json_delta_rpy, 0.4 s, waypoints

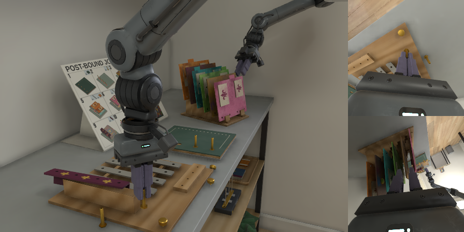R 382 -376 998, 12 77 -63, -93 32 21, 19. L 378 509 888, 1 1 -100, 62 78 1, 6. Base. Camera 87 997 1220, 39 -87 -29, -91 -41 -1

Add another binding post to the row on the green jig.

{"right": {"position": {"x": 0.1, "y": -0.1, "z": 0.0}, "rotation": {"roll": -0.1, "pitch": 0.0, "yaw": 0.0}}, "left": {"position": {"x": 29.8, "y": -126.4, "z": 59.4}, "rotation": {"roll": -0.3, "pitch": 0.4, "yaw": -0.5}, "grip": 0.00}}
